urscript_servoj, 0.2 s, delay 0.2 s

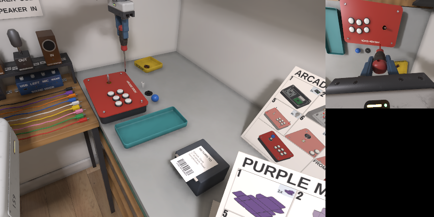R joints -39 46 66 0 68 28, 580 427 266, 1 1 -100, -20 98 0, 31. Torso joints 570. Base. Camera 319 -346 554, 40 66 -63, 88 -48 6
servoj([-0.6869, 0.7988, 1.1535, -0.0010, 1.1790, 0.4835])
rq_move(183)
set_torso([0.570])
set_base([0.000, 0.000, 0.0000])

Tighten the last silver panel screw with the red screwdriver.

servoj([-0.6302, 0.7214, 1.2945, -0.0044, 1.1200, -0.4456])
rq_move(205)
